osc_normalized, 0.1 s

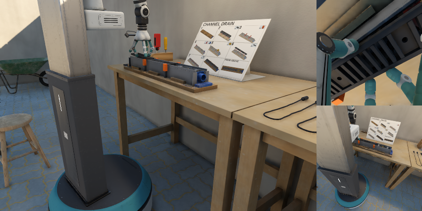R 404 61 954, 2 6 -100, 98 -21 1, 58, tips 0 -37 146, 110 -36 132, 19 31 146, -20 31 146, -111 -36 131. Base. Camera -463 -1005 1100, 64 69 -34, 73 -69 -1

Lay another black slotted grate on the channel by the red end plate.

[0.000, 0.000, 0.000, 0.000, 0.000, 0.000, 0.25, 0.000, -0.116, 0.031, 0.000, 0.000, 0.000, 0.039, 0.070, 0.022, -0.041, 0.073, 0.022, 0.000, 0.000, 0.000, 0.000, 0.000, 0.000]
